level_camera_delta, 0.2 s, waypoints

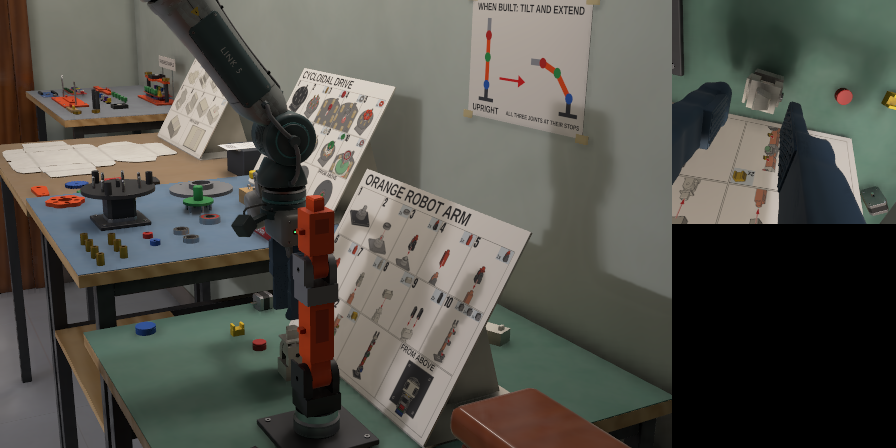R -74 459 1196, 0 100 0, -40 0 92, 46. Base. Camera 567, 0 27 96, 100 0 0

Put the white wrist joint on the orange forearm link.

R501521500500500500507 B500500500
